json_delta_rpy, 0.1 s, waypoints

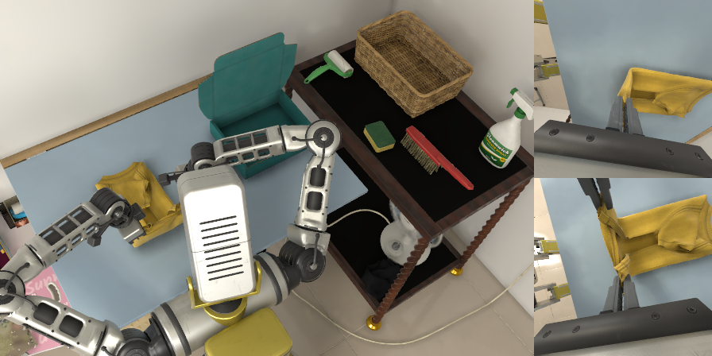R 364 -61 119, 6 29 -96, 100 2 7, 5. L 359 70 118, 7 -29 -95, 100 2 7, 4. Base. Camera -394 256 1460, 45 -35 -82, -53 -85 7

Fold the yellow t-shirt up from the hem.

{"right": {"position": {"x": 69.1, "y": 4.4, "z": 20.2}, "rotation": {"roll": 0.0, "pitch": 0.3, "yaw": 0.4}, "grip": 0.00}, "left": {"position": {"x": 69.2, "y": 3.4, "z": 18.7}, "rotation": {"roll": 0.2, "pitch": 0.1, "yaw": -0.4}, "grip": 0.00}}
